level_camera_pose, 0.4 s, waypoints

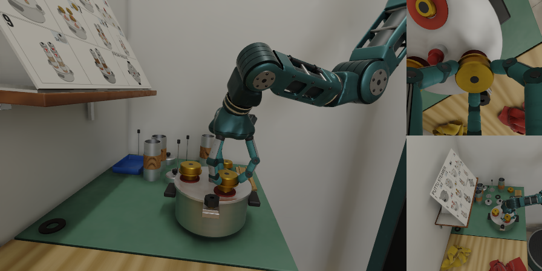R 68 191 446, -1 100 0, 34 0 -94, 48, tips 0 -32 152, 29 17 152, -27 16 152. Base. Camera 341, 2 22 97, 100 -7 0
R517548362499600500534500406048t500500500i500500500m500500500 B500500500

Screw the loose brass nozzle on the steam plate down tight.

R517547362499600500486500401034t500508498i488493496m512494496
